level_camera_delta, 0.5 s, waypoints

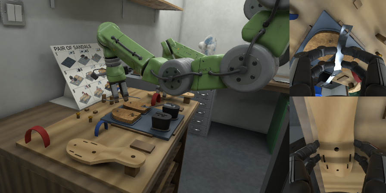R 130 335 1012, 0 100 0, -42 0 -91, 72, tips 19 -46 147, 18 41 146, -18 45 147, -18 -49 146. L -78 282 743, 18 98 12, -29 -6 95, 6, tips 18 13 128, 18 -9 128, -18 -13 130, -18 15 131. Base. Camera 365, 2 33 94, 100 -7 0

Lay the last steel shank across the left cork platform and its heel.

R500500500500500500485t500526496i500459489m500456488r500549488 L597511432500579489499t500500500i500500500m500504499r500493497 B500500500
